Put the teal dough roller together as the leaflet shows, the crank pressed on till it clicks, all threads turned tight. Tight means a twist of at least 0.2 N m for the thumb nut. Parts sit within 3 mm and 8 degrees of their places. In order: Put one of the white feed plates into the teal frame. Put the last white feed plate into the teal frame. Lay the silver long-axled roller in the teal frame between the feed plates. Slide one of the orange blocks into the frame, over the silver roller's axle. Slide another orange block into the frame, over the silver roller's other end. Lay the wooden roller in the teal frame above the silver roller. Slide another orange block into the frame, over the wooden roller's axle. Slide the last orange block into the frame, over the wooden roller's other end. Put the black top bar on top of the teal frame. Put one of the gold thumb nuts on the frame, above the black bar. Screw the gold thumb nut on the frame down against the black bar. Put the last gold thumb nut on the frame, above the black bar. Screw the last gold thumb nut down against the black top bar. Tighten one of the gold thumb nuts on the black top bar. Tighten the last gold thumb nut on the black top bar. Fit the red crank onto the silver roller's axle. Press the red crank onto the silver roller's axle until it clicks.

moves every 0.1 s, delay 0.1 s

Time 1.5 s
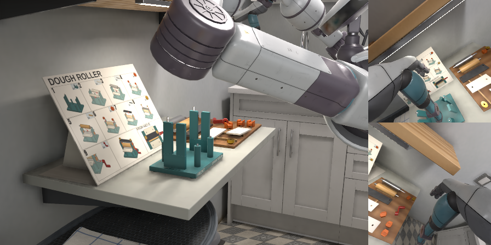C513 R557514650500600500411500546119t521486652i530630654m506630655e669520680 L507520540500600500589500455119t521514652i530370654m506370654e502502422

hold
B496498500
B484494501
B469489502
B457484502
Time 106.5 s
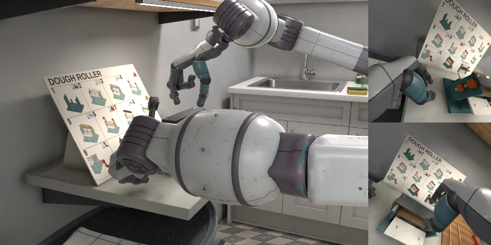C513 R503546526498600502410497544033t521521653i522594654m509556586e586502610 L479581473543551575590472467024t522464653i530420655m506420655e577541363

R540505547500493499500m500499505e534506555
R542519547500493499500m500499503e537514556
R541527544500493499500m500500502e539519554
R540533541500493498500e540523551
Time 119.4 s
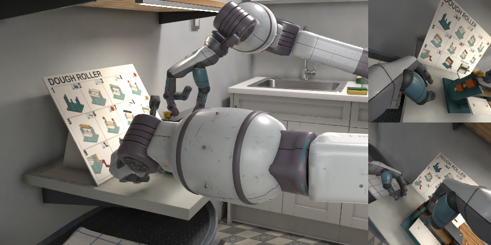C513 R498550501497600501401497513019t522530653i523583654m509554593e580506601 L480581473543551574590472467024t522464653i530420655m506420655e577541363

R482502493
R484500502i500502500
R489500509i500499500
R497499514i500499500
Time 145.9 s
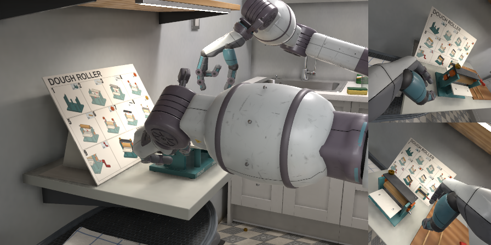C513 R525541554495600500402495520034t521521653i521595655m509555592e612509647 L496565466545552573589475463024t522464653i530420655m506420655e593537355

R540504553501507498500e549506535 L534463506499510505500
R535506556500507499500e552509533 L533463507500510505500
R534507557500507499500e554513531 L533462507500510505500
R534509557500507499500e556513527 L534463507499510505500
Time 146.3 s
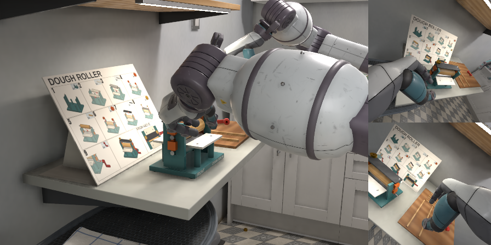C513 R542542577496600501404496529034t521521653i521595655m509555592e633512663 L511549467549557566586481453024t522464653i530420655m506420655e599535352

R533508557500507499500 L534462507499510505500
R533507557500507499500 L534461507500510505500
R533508556501507499500e560514517 L535462507500511505500
R533507556501507499500e562511513 L534462507500511505500
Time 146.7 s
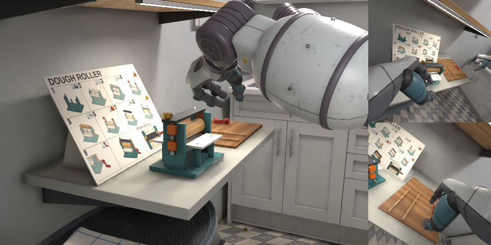C513 R557545602496600501408496539034t521521653i521596655m509555592e659519674 L526533470552563558580487441024t522464653i530420655m506420655e601535352

R533507556500507499500e562513509 L534462507500510505500
R533508556500507500500e561516505 L534462507499510505500
R533508556501507500500e560516502 L535463507499510504500
R532507556501507500500e557514498 L534462507500510504500
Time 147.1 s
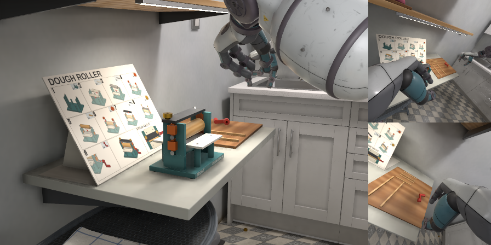C513 R571549626497600502413496548034t521521653i521596655m509555592e687526679 L541517472554568549572493431024t522464653i530420655m506420655e598535353

R532507556500507500500e556514495 L534462507500510505500
R533510555500508499500e553513492 L534463507499510505500
R532519552500509500500e550513491 L534463507499510505500
R529531548500509500500e546513489 L532465507499510504500
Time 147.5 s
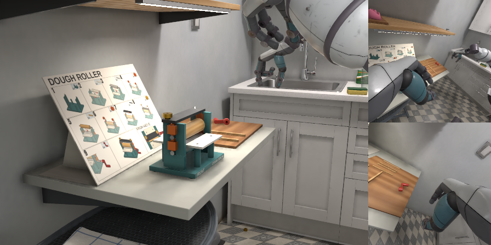C513 R586552651497600502418497558034t521521653i521596655m509555592e711532677 L556502474555573541562498422024t522464653i530420655m506420655e590534356

R525543540501510500500 L525472506500508503500
R521552532501510500500 L517481504500506502500
R519556527501510500500 L509490501
R519557525500511500500
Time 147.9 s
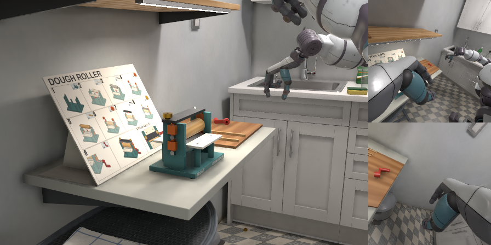C513 R597570669498600502427497569034t521521653i521596655m509555592e729537672 L568490476554577534553500415024t522464653i530420655m506420655e581532361

R519557525500511500500 L500499500
R518557526501511500500
R517559524501510500500
R515561520500509501500e506505497
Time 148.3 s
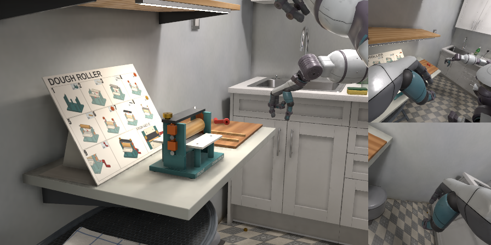C513 R606595680499600503440497580034t521521653i521596655m509555592e738539669 L568489476555577534552500415024t522464653i530420655m506420655e580531362

R510562512500508501500e497507501 Le500500500
R505564506501507500500
R501564501501506500500
R501567499500505500500
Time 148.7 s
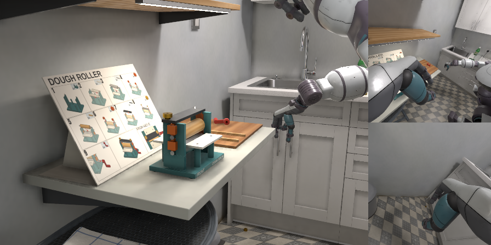C513 R610622687498600503450497586034t521521653i521596655m509555592e737541669 L568489476555577534552500415024t522464653i530420655m506420655e580531362

R500566499500505501500
R501566499500505500500
R502566498501505500500e468516510
R501566499501505500500
